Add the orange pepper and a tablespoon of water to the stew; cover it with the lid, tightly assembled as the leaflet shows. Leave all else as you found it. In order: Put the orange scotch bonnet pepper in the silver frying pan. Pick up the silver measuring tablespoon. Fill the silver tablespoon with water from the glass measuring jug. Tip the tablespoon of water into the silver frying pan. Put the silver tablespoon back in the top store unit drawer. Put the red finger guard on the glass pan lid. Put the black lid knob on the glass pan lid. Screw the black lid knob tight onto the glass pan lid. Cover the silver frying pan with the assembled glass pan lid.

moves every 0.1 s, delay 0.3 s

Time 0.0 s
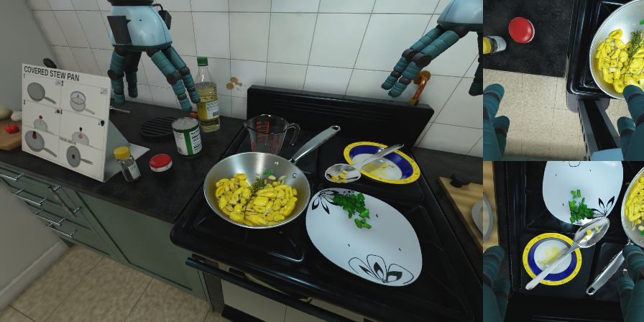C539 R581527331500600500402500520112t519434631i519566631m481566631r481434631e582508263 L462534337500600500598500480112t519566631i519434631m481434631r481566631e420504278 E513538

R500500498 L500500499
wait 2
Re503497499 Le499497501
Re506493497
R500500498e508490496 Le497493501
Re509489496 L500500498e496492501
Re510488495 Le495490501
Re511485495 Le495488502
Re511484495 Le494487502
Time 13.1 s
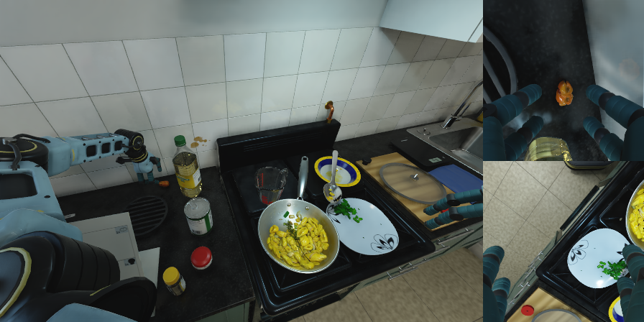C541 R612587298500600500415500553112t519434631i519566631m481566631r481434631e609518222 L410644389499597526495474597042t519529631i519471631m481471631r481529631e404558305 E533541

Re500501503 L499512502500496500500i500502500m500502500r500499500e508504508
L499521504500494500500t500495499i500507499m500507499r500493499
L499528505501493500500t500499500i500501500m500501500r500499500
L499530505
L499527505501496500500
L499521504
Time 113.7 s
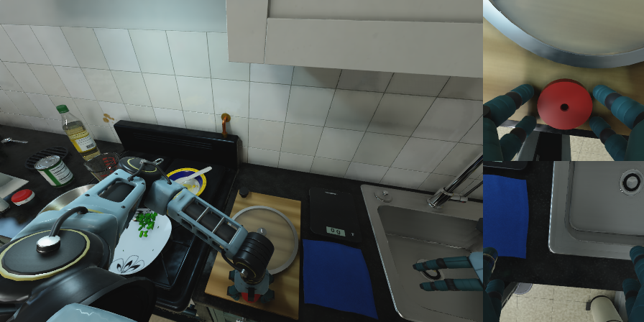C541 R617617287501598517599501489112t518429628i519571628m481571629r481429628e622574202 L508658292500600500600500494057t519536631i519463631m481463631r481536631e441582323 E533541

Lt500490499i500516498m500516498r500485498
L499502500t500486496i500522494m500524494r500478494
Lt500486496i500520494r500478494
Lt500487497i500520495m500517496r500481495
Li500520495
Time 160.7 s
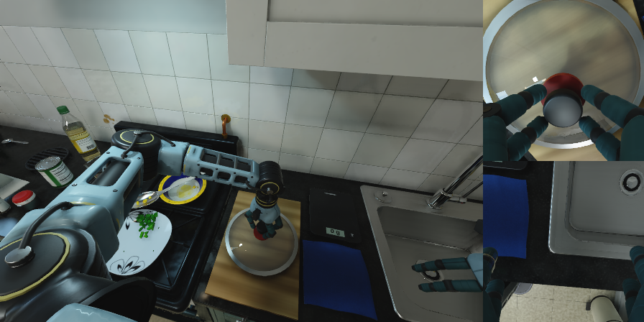C541 R617618287501598517599501489112t518429628i519571628m481571629r481429628e622574201 L518644333500600500587500450032t518525631i519476631m481476631r481525631e444568328 E533541

L499500499500423500500
L499500499500423501500
L499500499500423501500e501505499
L499499499500424500500
L500499499500424500500
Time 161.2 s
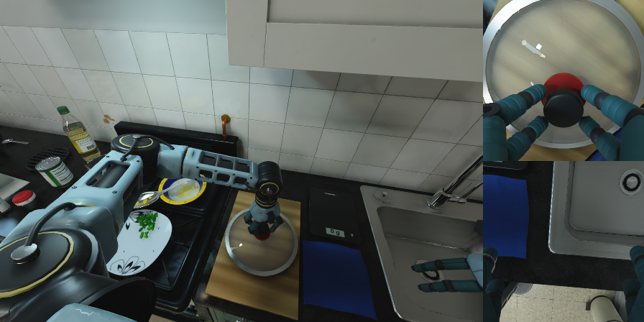C541 R617619287501598517599501489112t518429628i519571628m481571629r481429628e622574201 L518644333501600500584500555032t518525631i519476631m481476631r481525631e444571327 E533541

L499499499500423500500
L499500499500423500500
L499500500500423500500e501505499
L499500500500423500500
L500499500500423500500
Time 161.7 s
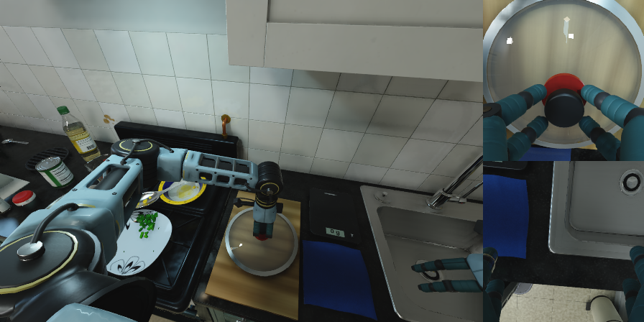C541 R617619287501598517599501489112t518429628i519571628m481571629r481429628e622574201 L518644333500600500490500599032t518525631i519476631m481476631r481525631e443573326 E533541

L500499499500436500500
L499500499500460500500
L499500499500481500500t500495500i500505500m500504501r500494500
hold
Lm500504500
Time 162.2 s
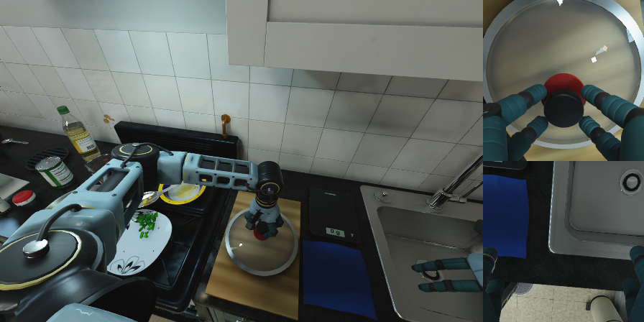C541 R617618287501598517599501489112t518429628i519571628m481571629r481429628e622574201 L518644333500600500413500549032t518525631i519476631m481476631r481525631e443575326 E533541

Lt500495500i500505500m500505500r500496500
Lt500492497i500512496m500513495r500487495
Lt500484493i500524489m500525489r500474488
Lt500481491i500529485m500530485r500469484
Lt500485494i500525488m500525488r500473487
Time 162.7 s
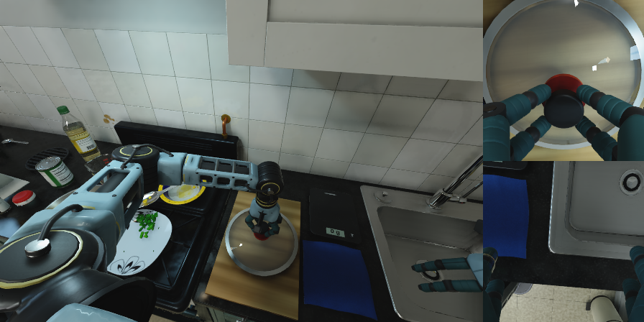C541 R617618287501598517599500489112t518429628i519571628m481571629r481429628e622574201 L518644333500600500406500533023t518520631i519481631m481480631r481520631e443575325 E533541

Lt500487495i500523489m500523489r500475488
Li500521490m500521490r500477489
Lt499488495i500520490m500520490
Lt499489496i500520491m500520491r500478490
Lm500519491
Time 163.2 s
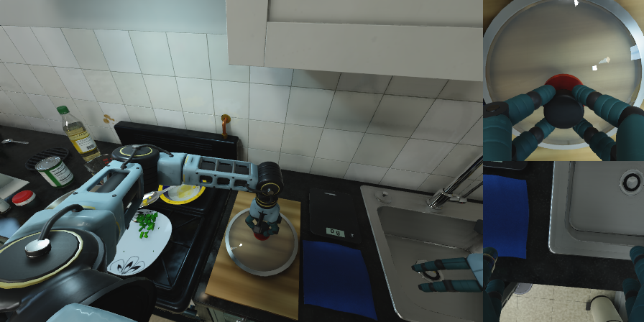C541 R617618287501598517599501489112t518429628i519571628m481571629r481429628e622574201 L518644333500600500406500534015t519516629i519484630m481485630r481516630e443575325 E533541

hold
L499498499i500519491
Lr500479490
Lt499489496
Li500518492m500518492
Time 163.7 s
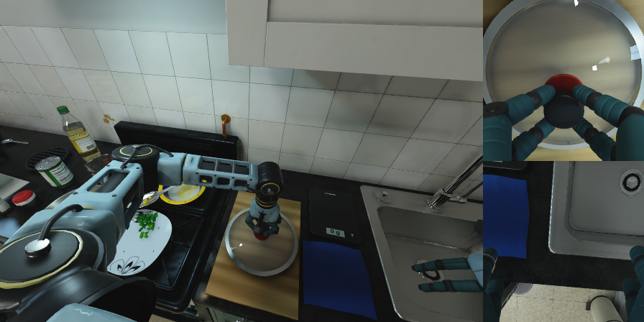C541 R617618287501598517599501489112t518429628i519571628m481571629r481429628e622574201 L518644333500600500406500534015t519516629i519484630m481484630r481517630e443575325 E533541

hold
hold
L499500499500522500500
L499503499500544500500
L499505499500561500500
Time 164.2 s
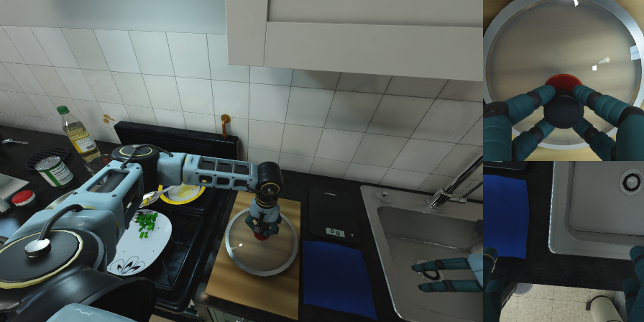C541 R617618287501598517599501489112t518429628i519571628m481571629r481429628e622574201 L518644333500600500406500534015t519516630i519484630m481484630r481517630e443575325 E533541

L499507499500566500500e504495502
L499507499500568500500e504495502
L499507499500569500500e504495502
L499507499500569500500i500519491m500519491r500478490e504496502
L499507499500569500500
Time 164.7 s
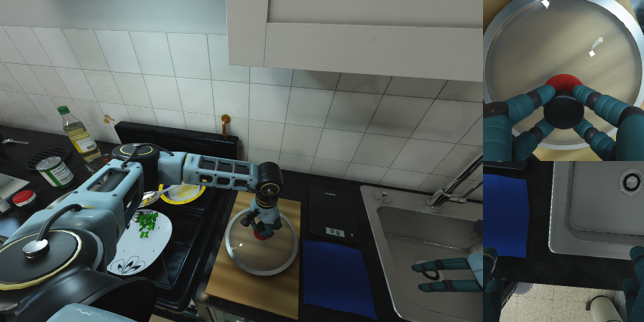C541 R617618287502598517599500489112t518429628i519571628m481571629r481429628e622574202 L518645334500600500438500579015t519516630i519484630m481484630r481517630e443574326 E533541

L499507499500569500500t500488495i500520491m500520491r500477490
L500507499500569501500t500487495i500521490m500521490r500477489
L500507499500569501500i500522490m500522490r500476489
L500506499500569501500m500522489r500475488
L500506499499569500500t499487494i500523489
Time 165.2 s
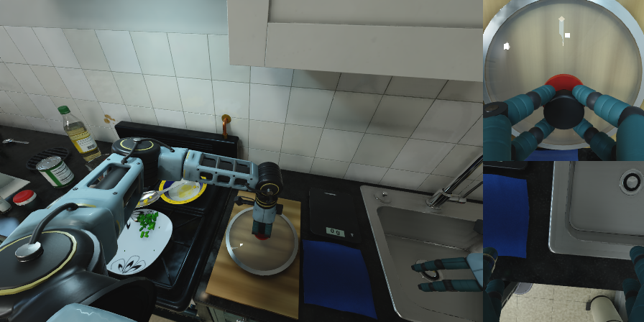C541 R618618287502598517599500489112t518429628i519571628m481571629r481429628e622574202 L519645334501600501531499595015t519516629i519484629m481485630r481517630e444571328 E533541

L500506499499569500500e502496501
L499506499499569500500e502496501
L499506499500566500500t499487495m500524489r500475488e502496501
L499506499500548500500t499486495i500525488m500524488r500474487e503497501
Lm500525488
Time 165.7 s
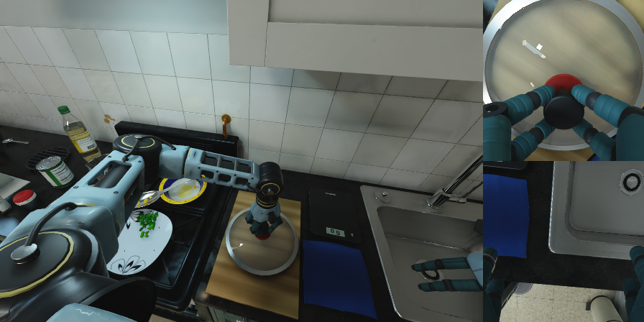C541 R618618287502598517599500489112t518429628i519571628m481571629r481429628e622574202 L519645334500600500596500527015t519515629i519484629m481485629r481516630e445570328 E533541

Lm500524488
hold
hold
hold
L500506498500520500500
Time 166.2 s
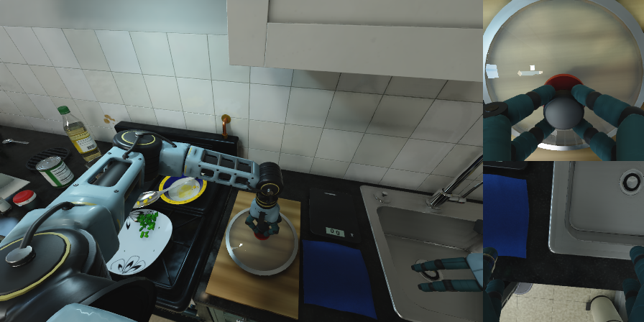C541 R617619287502598517599500489112t518429628i519571628m481571629r481429628e622574202 L518645334500600500595500468014t519515629i519484629m481485629r481516630e445568328 E533541

L500507499500540500500
L500507499499555500500t499487495i500524489m500523489r500475488
L500507499499560500500
L500507499499562500500
L500507498500563500500
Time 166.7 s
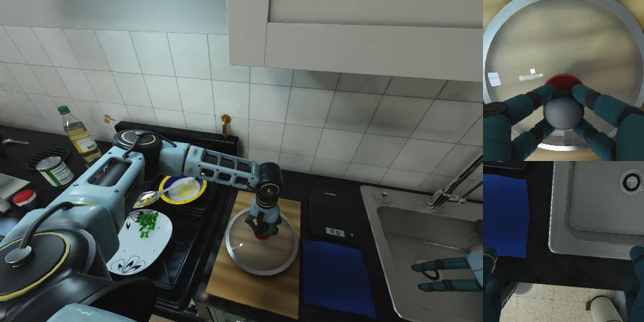C541 R618618287502598517599500489112t518429628i519571628m481571629r481429628e622574202 L518645334500600501587500452014t519515629i519484629m481485629r481516630e446567328 E533541

L500507498500563500500
L500507498500560500500t498489495i500522489m500520490r500476489
L500507498499544500500t497490496i500522490m500518491r500477490
L500507498499526501500t497492497i500521491m500516493r500478491
L500506497i500520491m500514493r500480491
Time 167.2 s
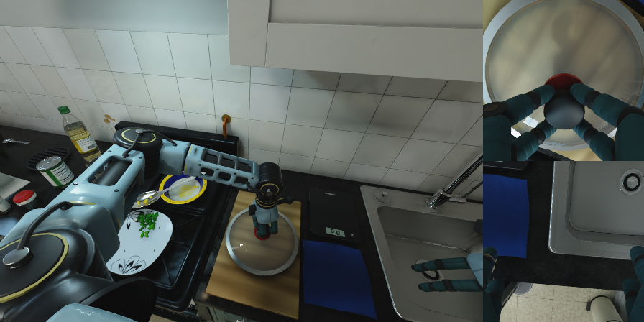C541 R618618287502598517599500489112t518429628i519571628m481571629r481429628e622574202 L519645334500600501522501402014t521514629i519484630m481487629r481516630e446566329 E533541

Lt496493498i500519492m500513495r500481492
Lt496494498i500518492m500511495r500482492
Lt495495498i500518493m500510496r500483493
L501504497t495496499i500516494m500509496r500485494
L501501497500501501500t495497499m500508497e504497501
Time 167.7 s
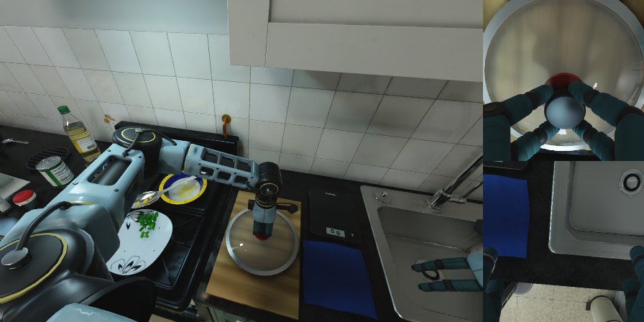C541 R618618287502598517599500489112t518429628i519571628m481571629r481429628e622574202 L518645334501600500486500401013t523512628i519483630m481490628r481516630e446566328 E533541

L501499497500500501500t498498499i500508497m500504498r500492497
Lt500500499i500501500m500501500r500499500
Lt500502500i500498500m500498500r500502500
Lt499504500i500496500m500496500r500504500
Lt499509501i500493500m500490501r500508500
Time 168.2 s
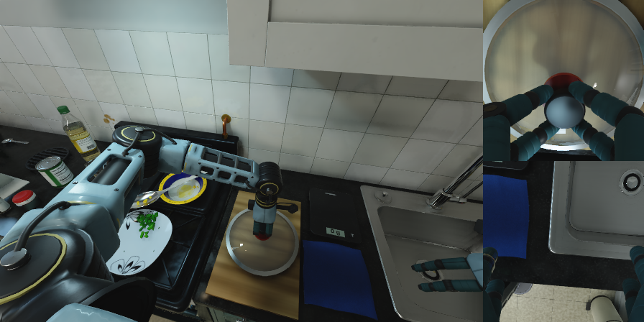C541 R617618287502598517599500489112t518429628i519571628m481571629r481429628e622574202 L518645334501600500487500401014t523513628i519482630m481489628r481516630e446565328 E533541

Lt497511502i500492501m500487502r500508501
Lt496512502i500492501m500486502
Lt496506502i500498501m500491502
Lt497501501i500501500m500497501
hold
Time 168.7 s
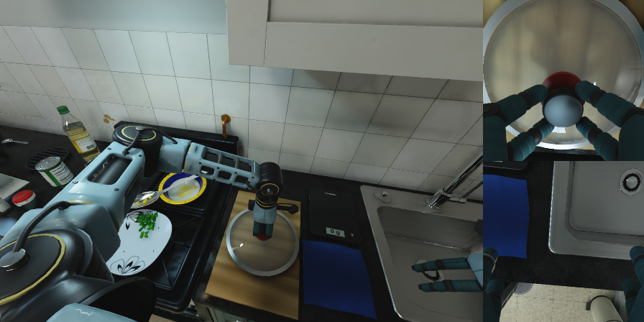C541 R617618287502598517599500489112t518429628i519571628m481571629r481429628e622574201 L518645333500600500486500401032t522522630i519474631m481479630r481523630e446565328 E533541

hold
Li500501500m500501500
hold
hold
hold
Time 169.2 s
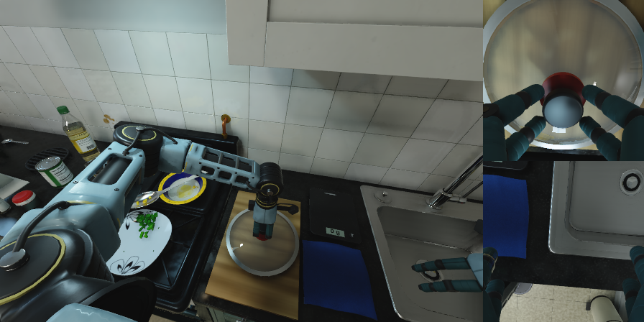C541 R617618287501598517599501489112t518429628i519571628m481571629r481429628e622574201 L518645333500600500486500401035t518525631i519474631m481474631r481525631e446565328 E533541

hold
hold
L499500500
hold
hold
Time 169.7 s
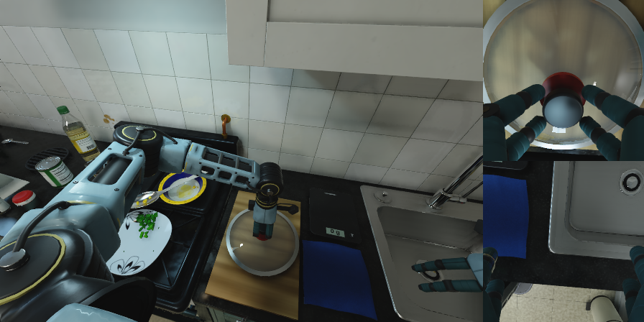C541 R617618287501598517599501489112t518429628i519571628m481571629r481429628e622574201 L518645333500600500486500401035t518525631i519474631m481474631r481525631e446565328 E533541

L499500499
hold
hold
L500502499
L502503499t500494500i500506500m500506500r500494500
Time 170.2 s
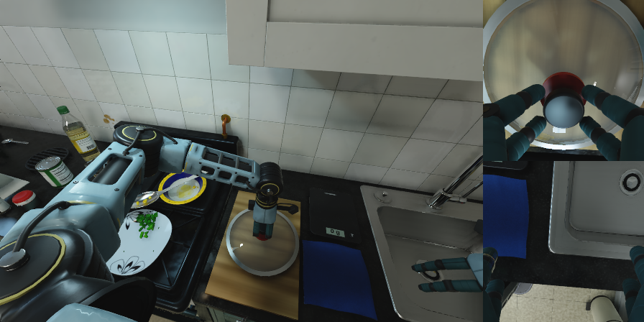C541 R617618287501598517599501489112t518429628i519571628m481571629r481429628e622574201 L518645333500600500486500401035t518525631i519474631m481474631r481525631e446565328 E533541

L502503499t500488500i500512500m500512500r500488500
Lm500512500
Lt500495498i500509497m500509497r500491497
Lt500489494i500519491m500520491r500480491
Lt500481489i500530483m500531482r500469482
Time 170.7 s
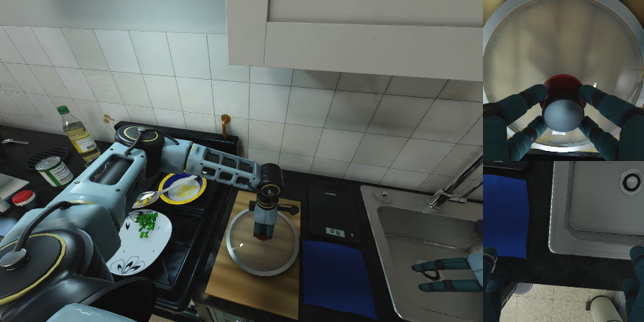C541 R617618287502598517599500489112t518429628i519571628m481571629r481429628e622574201 L519646333500600500485500401025t518520631i519479631m481479631r481521631e447565328 E533541

L499499499t500480490i500530483m500532482r500468482
Lm500530483
hold
hold
Lt499483492
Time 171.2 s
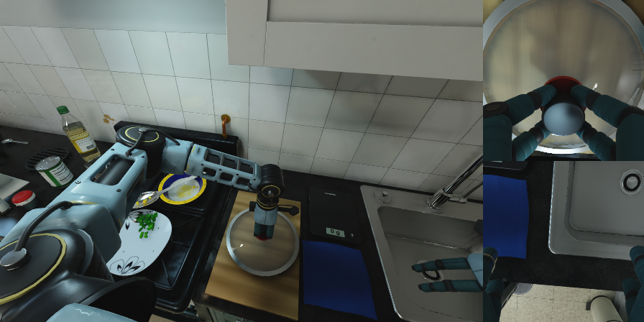C541 R617618287501598517599501489112t518429628i519571628m481571629r481429628e622574201 L519647333500600500486500401013t519514629i519485629m481485630r481515630e447566328 E533541

hold
hold
hold
hold
L499496499
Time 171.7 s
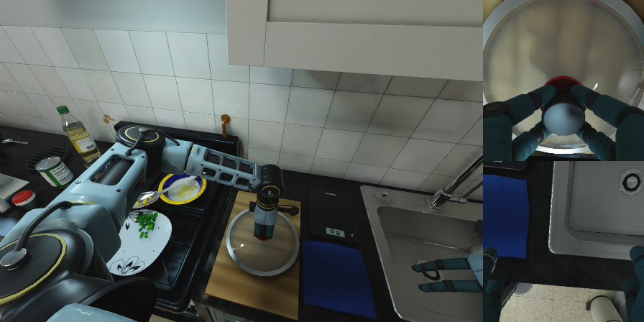C541 R617618287501598517599501489112t518429628i519571628m481571629r481429628e622574201 L519647333500600500486500401012t519514629i519486629m481485629r481514630e447566328 E533541

hold
hold
hold
hold
L499494499
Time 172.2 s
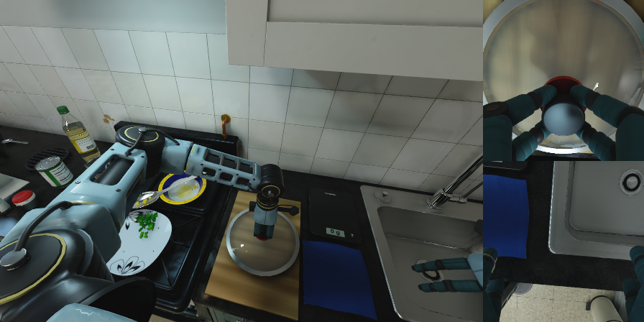C541 R617618287501598517599501489112t518429628i519571628m481571629r481429628e622574201 L519646333500600500486500401012t519514629i519486629m481485629r481514630e447565328 E533541

L499490499
L499483499
L499478498
L500468498
L498462499500499500500
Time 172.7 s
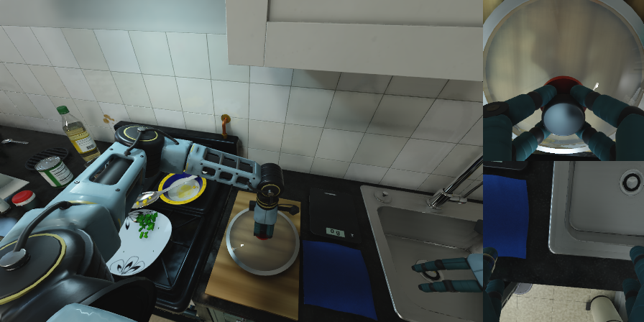C541 R617618287501598517599501489112t518429628i519571628m481571629r481429628e622574201 L519645333500600500486500401012t519514629i519486629m481485629r481514630e446564328 E533541

L487459500500496500500
L474460501500493500500
L458467501500489500500
L447473502500485500500
L440479502500483500500
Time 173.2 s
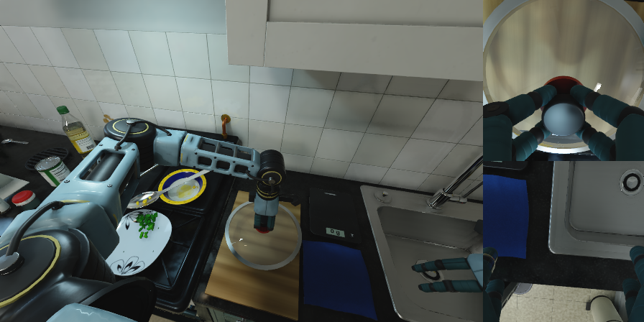C541 R617618287501598517599501489112t518429628i519571628m481571629r481429628e622574201 L518633333500600500487500401012t519514629i519486629m481485629r481514630e443560328 E533541

L437482502499482501500
L437483502499482501500
L437483502499482501500
L437484502500483501500
L437486501500483501500
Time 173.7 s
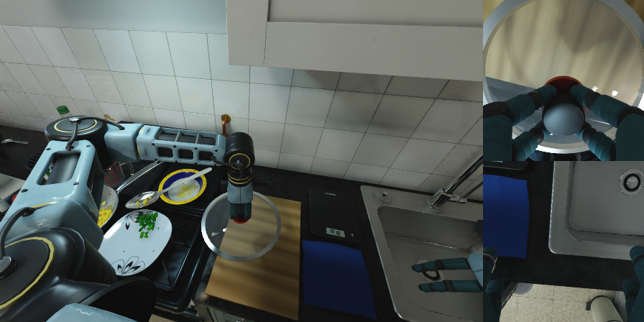C541 R617618287501598517599501489112t518429628i519571628m481571629r481429628e622574201 L498623334501600501507500400012t519514629i519486629m481485629r481514630e423557321 E533541

L436487501500483501500t499484493i501528484m501529483r501470482
L436488501500482501500
L436490501499482501500
L435491500499483501500e472504449
L435492500500483501500e477506449
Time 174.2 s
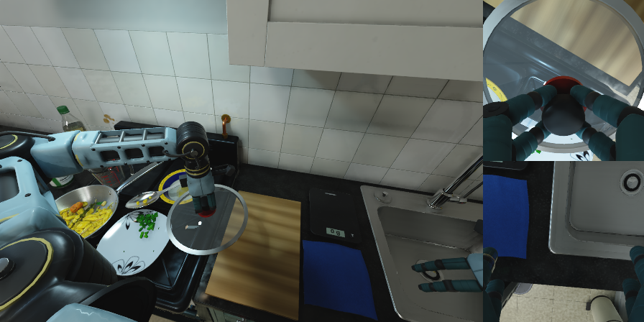C541 R617618287501598517599501489112t518429628i519571628m481571629r481429628e622574201 L470616335501600501533500406012t519514629i519486629m481485629r481514630e399556299 E533541

L435493500500483501500
L436495500500483501500
L435497500500483501500
L435497500500484501500e493503463
L435497500500484501500e495502467
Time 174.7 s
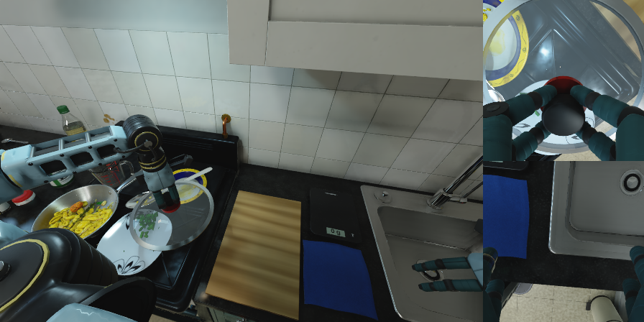C541 R618618287501598517599500489112t518429628i519571628m481571629r481429628e622574201 L446614335501600500553500415012t519514629i519486629m481485629r481514630e390557282 E533541

L435497500500484501500e497504471
L435497500500483501500
L435497500500483501500
L435497500500483501500
L435497500500484501500e500501490
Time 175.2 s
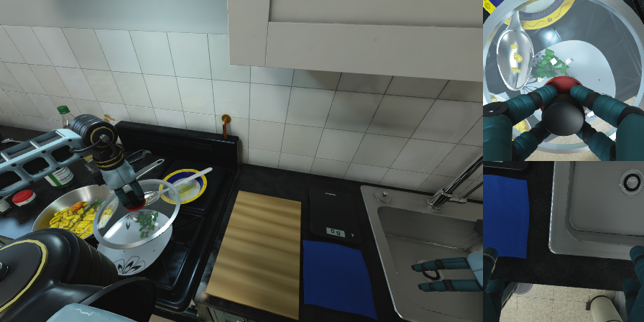C541 R618619287502598517599500489112t518429628i519571628m481571629r481429628e622574202 L418613336501600500572499431012t519514629i519486629m481485629r481514630e387559264 E533541

L435497500500484501500
L435497500500484501500
L435497499501483501500i501528485m501529483r501470482
L435496499501483501500i501528485m501529483r501470482e500501504
L437496499501484501500i501528485m501529483r501470482
